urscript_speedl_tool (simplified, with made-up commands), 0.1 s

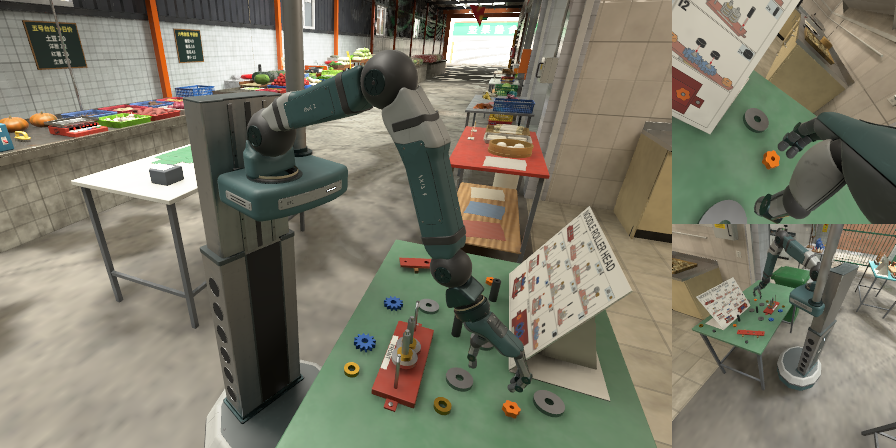R 316 579 526, 0 100 0, 78 0 -63, 63, tips 15 8 124, 24 85 125, 6 86 125. Base. Camera 652, 0 44 90, 100 -1 0

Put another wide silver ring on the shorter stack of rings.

speedl(in_tool([0.000, 0.000, 0.000, 0.00, 0.00, 0.00]), a=5)
rq_move(88)
set_thumb([0.000, 0.000, 0.000])
set_index([0.000, 0.000, 0.000])
set_middle([0.000, 0.000, 0.000])
set_base([0.000, 0.000, 0.00])
